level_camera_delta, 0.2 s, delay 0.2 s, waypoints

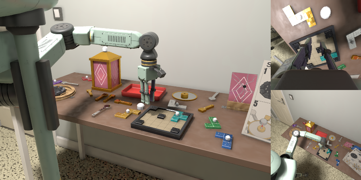R 56 361 890, 1 100 1, 76 -1 65, 27. Base. Camera 451, 0 34 94, 100 1 0

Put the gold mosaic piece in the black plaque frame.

R409529525499501501500
